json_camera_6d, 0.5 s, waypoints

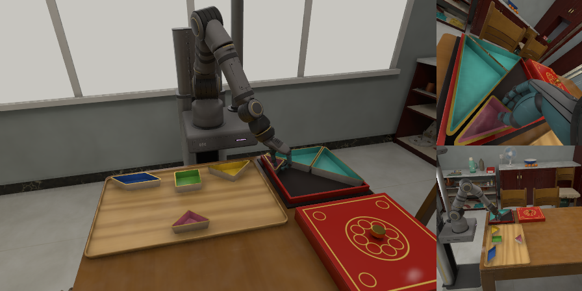R 209 67 908, 7 81 58, 83 27 -48, 15, tips 13 25 104, 21 53 105, 6 53 105. Base. Camera 1324, -4 -88 -48
{"arm": {"position": [0.209, 0.067, 0.908], "rotation": [0.547, -0.513, 0.662, 0.835, 0.271, -0.479], "gripper": 0.015, "thumb": [0.013, 0.025, 0.104], "index": [0.021, 0.053, 0.105], "middle": [0.006, 0.053, 0.105]}, "base": [0.000, 0.000, 0.000]}

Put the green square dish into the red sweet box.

{"arm": {"position": [0.173, 0.033, 0.878], "rotation": [0.636, -0.473, 0.610, 0.770, 0.333, -0.545], "gripper": 0.016, "thumb": [0.013, 0.025, 0.104], "index": [0.020, 0.054, 0.105], "middle": [0.006, 0.053, 0.105]}, "base": [0.000, 0.000, -0.001]}
